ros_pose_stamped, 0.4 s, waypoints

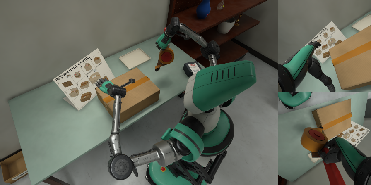R 517 -289 383, 44 -58 -69, 4 78 -62, 0, tips 35 45 120, 23 59 125, 3 51 124, -12 49 119, -27 52 108. L 548 201 304, 18 -8 -98, -97 17 -20, 96, tips 15 36 106, 21 -130 107, 4 -130 108, -13 -131 104, -31 -125 84. Base. Camera 31 550 1104, 39 -46 -80, -76 -65 1
right_pose: {position: {x: 0.5168, y: -0.2887, z: 0.3825}, orientation: {x: -0.054, y: 0.918, z: -0.326, w: 0.220}}
right_gripper: {position: 0.0000}
right_thumb: {thumb_x: 0.0350, thumb_y: 0.0451, thumb_z: 0.1196}
right_index: {index_x: 0.0233, index_y: 0.0588, index_z: 0.1254}
right_middle: {middle_x: 0.0028, middle_y: 0.0505, middle_z: 0.1241}
right_ring: {ring_x: -0.0122, ring_y: 0.0494, ring_z: 0.1193}
right_little: {little_x: -0.0269, little_y: 0.0517, little_z: 0.1082}
left_pose: {position: {x: 0.5484, y: 0.2013, z: 0.3043}, orientation: {x: -0.638, y: 0.763, z: -0.092, w: 0.043}}
left_gripper: {position: 0.0960}
left_thumb: {thumb_x: 0.0151, thumb_y: 0.0359, thumb_z: 0.1059}
left_index: {index_x: 0.0210, index_y: -0.1296, index_z: 0.1071}
left_middle: {middle_x: 0.0039, middle_y: -0.1304, middle_z: 0.1083}
left_ring: {ring_x: -0.0125, ring_y: -0.1309, ring_z: 0.1044}
left_little: {little_x: -0.0306, little_y: -0.1248, little_z: 0.0837}
base: {forward: 0.0000, left: 0.0000, turn_left: 0.000}

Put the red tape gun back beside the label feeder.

right_pose: {position: {x: 0.5166, y: -0.2878, z: 0.3831}, orientation: {x: -0.054, y: 0.919, z: -0.326, w: 0.217}}
right_gripper: {position: 0.0004}
right_thumb: {thumb_x: 0.0209, thumb_y: 0.0686, thumb_z: 0.1069}
right_index: {index_x: 0.0203, index_y: 0.0385, index_z: 0.1163}
right_middle: {middle_x: 0.0043, middle_y: 0.0428, middle_z: 0.1200}
right_ring: {ring_x: -0.0122, ring_y: 0.0492, ring_z: 0.1192}
right_little: {little_x: -0.0268, little_y: 0.0516, little_z: 0.1082}
left_pose: {position: {x: 0.5487, y: 0.2019, z: 0.3040}, orientation: {x: -0.638, y: 0.763, z: -0.092, w: 0.043}}
left_thumb: {thumb_x: 0.0152, thumb_y: 0.0359, thumb_z: 0.1059}
left_index: {index_x: 0.0212, index_y: -0.1298, index_z: 0.1071}
left_middle: {middle_x: 0.0039, middle_y: -0.1305, middle_z: 0.1083}
left_ring: {ring_x: -0.0125, ring_y: -0.1304, ring_z: 0.1048}
left_little: {little_x: -0.0303, little_y: -0.1250, little_z: 0.0837}
base: {forward: 0.0031, left: -0.1145, turn_left: 0.064}
